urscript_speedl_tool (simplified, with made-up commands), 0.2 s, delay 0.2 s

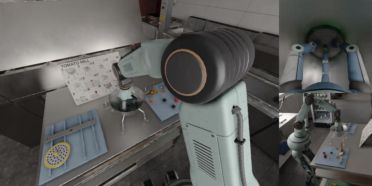R -71 512 403, 1 100 0, -96 1 -29, 35, tips 0 -26 146, 22 13 146, -22 13 147. Base. Camera 632, 0 71 70, 100 0 0

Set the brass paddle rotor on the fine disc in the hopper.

speedl(in_tool([-0.001, -0.001, -0.072, 0.00, 0.00, 0.00]), a=5)
rq_move(192)
set_thumb([0.000, 0.000, 0.000])
set_index([0.000, 0.000, 0.000])
set_middle([0.000, 0.000, 0.000])
set_base([0.000, 0.000, 0.00])
